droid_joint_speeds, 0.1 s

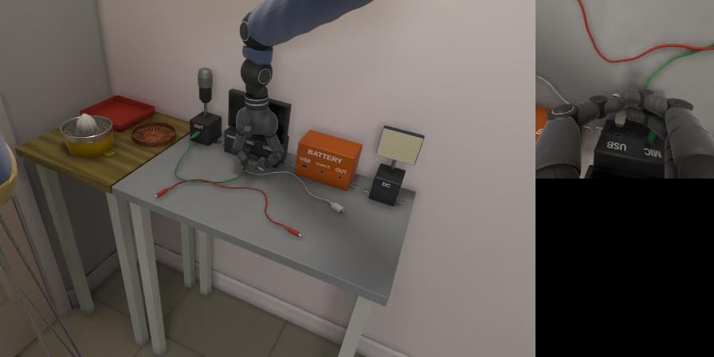R joints 87 14 -118 90 -65 -6 53, 751 -6 839, 4 -6 -100, -39 92 -7, 0, tips 0 -13 159, 15 2 159, -15 13 161. Torso joints 841. Base. Camera 79 -598 1415, 64 52 -57, 67 -74 8

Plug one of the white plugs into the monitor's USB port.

[0.00, 0.00, 0.00, 0.00, 0.00, 0.00, 0.00, 1.00, 0.000, 0.000, 0.000, 0.000, 0.000, 0.000, 0.000, 0.000, 0.000, 0.000, 0.000, 0.000, 0.00]
